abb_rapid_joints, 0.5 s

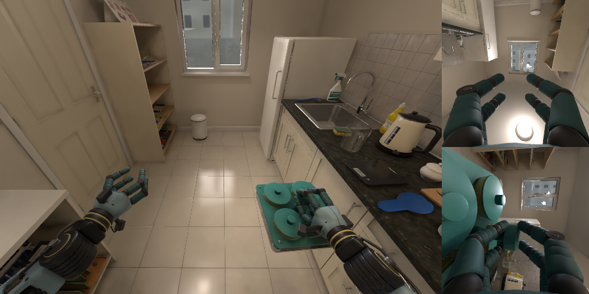R joints -29 44 3 138 -11 -27 50, 492 -258 691, 98 16 -14, 14 3 99, 11, tips 19 -16 131, 19 11 130, -19 11 129, -19 -18 131. L joints -22 54 0 136 -24 -27 -18, 517 259 744, 98 -17 -1, 17 98 0, 34, tips 19 25 131, 19 -25 131, -19 -25 131, -19 25 131. Torso joints 793. Base. Head 0 34. Camera 143 -2 1111, 82 0 -57, 0 -100 0
T_ROB_R: MoveAbsJ [-28.8,43.7,2.6,137.7,-11.3,-26.8,50.1], vmax, fine, tool0;
T_ROB_R: g_MoveTo 11.3;
T_ROB_R: Set_thumb [19.3,-16.4,130.8];
T_ROB_R: Set_index [18.6,11.0,129.7];
T_ROB_R: Set_middle [-18.6,11.1,129.5];
T_ROB_R: Set_ring [-18.6,-18.4,131.4];
T_ROB_L: MoveAbsJ [-21.6,54.0,0.4,136.0,-24.0,-27.0,-18.2], vmax, fine, tool0;
T_ROB_L: g_MoveTo 33.8;
T_ROB_L: Set_thumb [18.9,25.1,130.7];
T_ROB_L: Set_index [18.6,-25.0,131.2];
T_ROB_L: Set_middle [-18.6,-24.8,131.1];
T_ROB_L: Set_ring [-18.6,25.1,130.9];
Set_torso [793.4];
Set_base [0.0,0.0,0.0];
Set_head [0.1,34.5];

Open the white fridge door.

T_ROB_R: MoveAbsJ [-29.3,43.6,3.0,138.4,-11.4,-26.9,50.2], vmax, fine, tool0;
T_ROB_R: g_MoveTo 0.1;
T_ROB_R: Set_thumb [18.6,12.1,115.8];
T_ROB_R: Set_index [18.6,-23.9,104.5];
T_ROB_R: Set_middle [-18.6,-23.1,104.9];
T_ROB_R: Set_ring [-18.6,22.9,104.4];
T_ROB_L: MoveAbsJ [-22.3,53.8,0.9,136.2,-24.2,-26.8,-18.1], vmax, fine, tool0;
T_ROB_L: Set_thumb [18.9,25.2,131.1];
T_ROB_L: Set_index [18.6,-25.8,131.2];
T_ROB_L: Set_middle [-18.6,-25.6,130.9];
T_ROB_L: Set_ring [-18.6,24.5,130.9];
Set_base [9.2,0.0,0.0];
